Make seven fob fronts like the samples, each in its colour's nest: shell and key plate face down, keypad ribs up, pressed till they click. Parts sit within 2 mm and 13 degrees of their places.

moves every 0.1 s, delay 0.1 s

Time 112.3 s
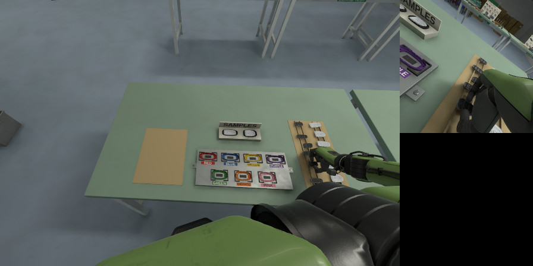C557 R623678324498600494500506600009t518529607i518563608m506544570r490540562e621570260

R472493513500498500500m500500497r500500497
R461496506501499501500
R453499498502500501500m500501497r500501498
R449500491502501501500
R449500485502501501500
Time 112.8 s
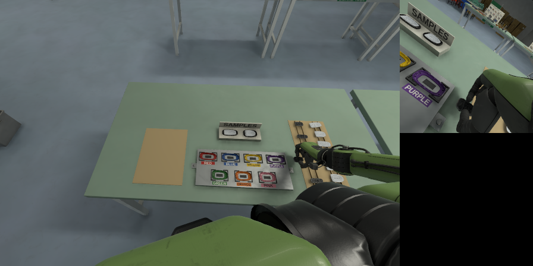C557 R604676327498600496498504600010t518529607i518562608m506544565r490541558e621567264

R451500480502501501500r500501499
R452499476501502502500
R455499474500502502500
R462500475500502502500
R470502479499503501500
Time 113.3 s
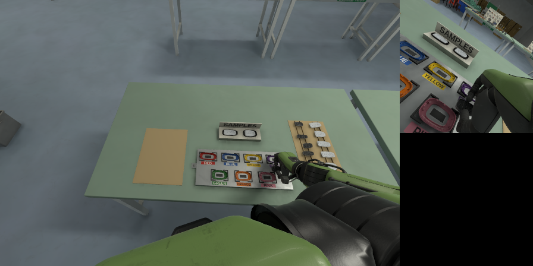C557 R579676315495600498501502600010t518529607i518562608m507545564r490542557e619579250

R481504485499503501500
R489505489
Rt499503497i501495498
hold
R500500500
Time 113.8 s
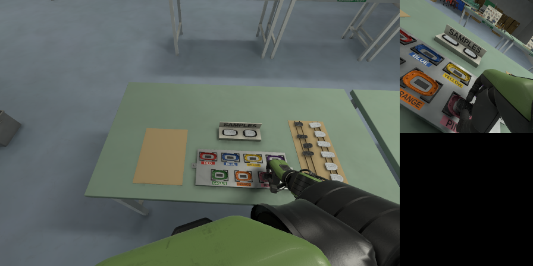C557 R571677310494600497504503600010t518529607i518563609m507545564r490542557e614589238

hold
hold
R500501500500500503500
R500502500500500506500
R501503500500500508500
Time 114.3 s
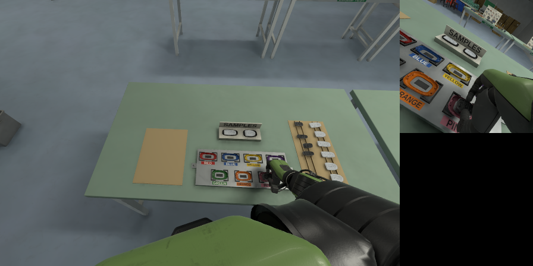C557 R571678309491600498504503600010t518529607i518563609m507545564r490542557e614588239

R501502500500499508500
R501501500500499505500
R500502500500500502500
hold
R499502500
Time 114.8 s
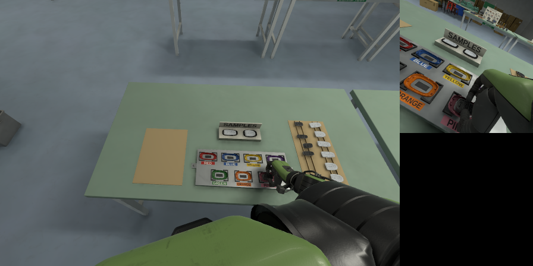C557 R571679309482598498504503600010t518529607i518563609m507545564r490542557e616585240

R500501501500500500500
R500501501
hold
hold
R499500500500499502500
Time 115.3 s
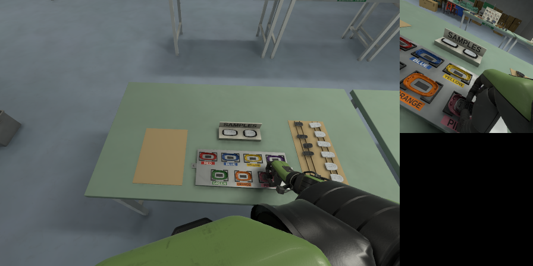C557 R571679309482598498504502600010t518529607i518563609m507545564r490542557e615586239

hold
R500500500
hold
hold
Rt499502499i501496498
Rt499501499i500498499
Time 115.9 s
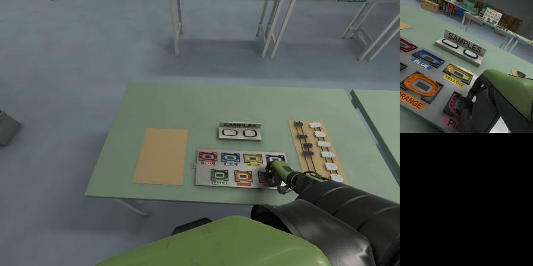C557 R571679309480598499503502600010t518529607i518563609m507545564r490542557e616586240

Rt500499500i500501500
Rt500497500i499502500
Rt500496501i499504500
R500500500500500501500t500495500i499507500m500499503r500499503
Rt500498499i500505499m500499506r500499505
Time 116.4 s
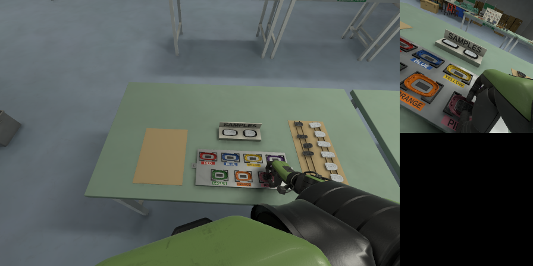C557 R571679309480598499503502600014t517526607i517566609m507545564r490542557e616586240

Rt500499499m500499507r500498506
R500499500i500500499m500500506r500499505
R499493500498500499500m500500504r500499504
R499489500497500498500
R500492500
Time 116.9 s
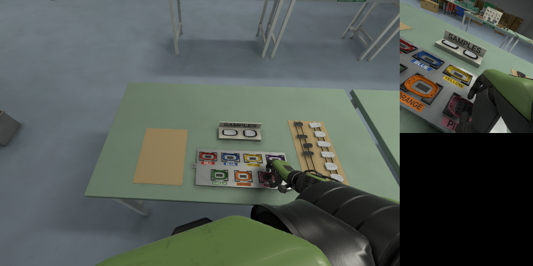C557 R571677310480598497503504600017t517524606i517569608m506543573r490540565e617584241

R500497500499500500500m500500501
hold
hold
R507500507500499500500t500501500i500499500
R515500515
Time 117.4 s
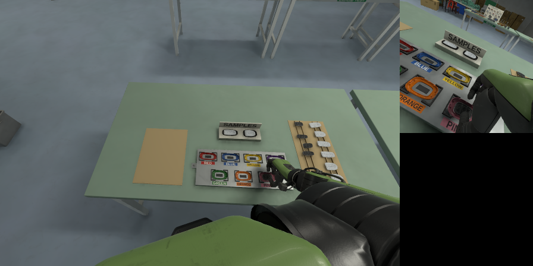C557 R571676310480598496503505600017t517524606i517569608m506543574r490540565e618581245

R524500521500498500500
R531500524
R536499525501499500500
R540498524501499500500
R543497523500499499500
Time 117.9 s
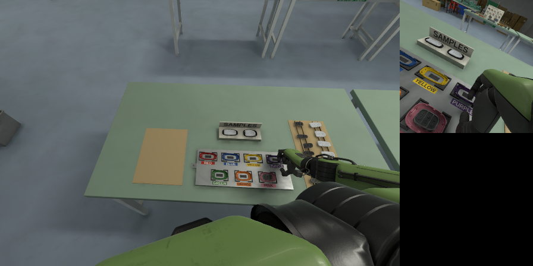C557 R587675321481598495500505600016t517525606i517568608m506543574r490540565e621572257

R544495522
R543492521
R543489519500500500500
R542486517
R540485515499500499500
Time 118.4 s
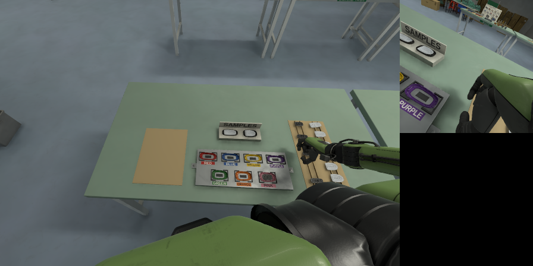C557 R610671332481598495499505600016t517525606i517568608m506543574r490540565e621565267

R534485513
R526487510
R515493505
hold
R500500500
